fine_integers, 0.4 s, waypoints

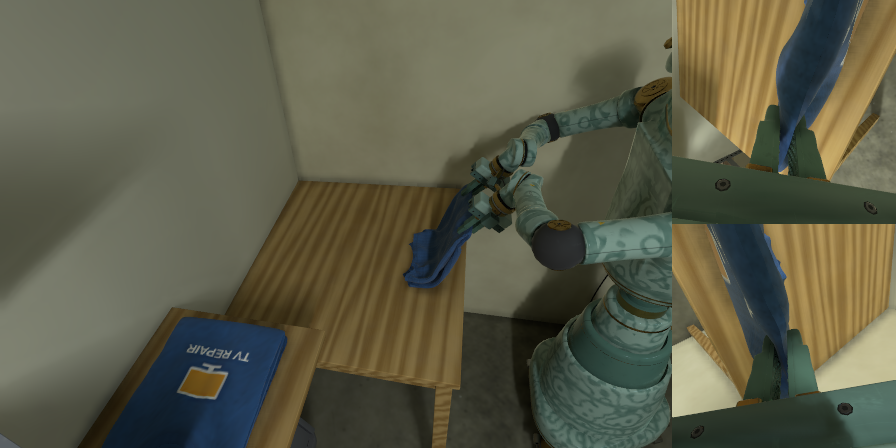R 510 -148 225, 62 -8 -78, 78 -1 63, 8. L 514 31 226, 63 0 -77, -77 0 -63, 9. Base. Camera 547 950 1042, 27 -72 -64, -96 -25 -12
51012,-14776,22485,18365,17750,5678,785,51392,3112,22582,-18259,18210,-6527,878,0,0,0

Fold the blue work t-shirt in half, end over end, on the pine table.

51427,-14726,27468,19088,18620,4538,725,51829,3056,27574,-19085,19063,-5339,735,18,-5,0
